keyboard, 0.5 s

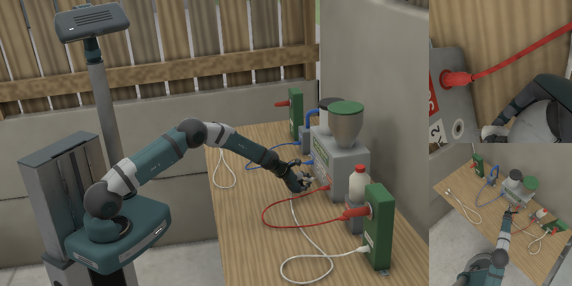R 279 904 1524, 75 21 62, -6 96 -26, 2, tips 16 35 124, 16 60 125, 7 45 63. Base. Camera 1780, -5 42 91, 99 11 0

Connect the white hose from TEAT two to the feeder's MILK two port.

> d19 f3 w2 i1 e1 j1 x2 thumb -2 1 0 index 1 -1 0
